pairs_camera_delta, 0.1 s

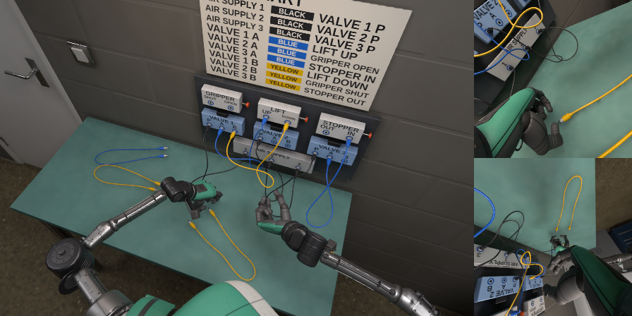R 99 116 956, -14 -80 58, -58 54 61, 29, tips 15 25 125, 24 69 125, 6 69 126, -10 40 66, -21 39 59. L -102 173 1198, 0 59 81, -82 46 -34, 12, tips 17 -28 107, 17 -66 108, 6 -43 74, -10 -41 66, -21 -39 59. Base. Camera 1104, -1 -59 -80

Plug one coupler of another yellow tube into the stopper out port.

R: position x=+0 y=+0 z=+0 thumb thumb_x=+0 thumb_y=+1 thumb_z=+0 index index_x=+0 index_y=-1 index_z=+0 middle middle_x=+0 middle_y=+1 middle_z=+0 ring ring_x=+0 ring_y=+0 ring_z=-1 little little_x=+1 little_y=+0 little_z=-1 | L: position x=+5 y=+14 z=+16 rotation rx=+0.1 ry=+0.0 rz=+0.0 grip=+1 thumb thumb_x=+0 thumb_y=+0 thumb_z=+0 index index_x=+0 index_y=+1 index_z=+0 middle middle_x=+0 middle_y=+0 middle_z=+0 ring ring_x=+0 ring_y=+0 ring_z=+0 little little_x=-1 little_y=+0 little_z=+0
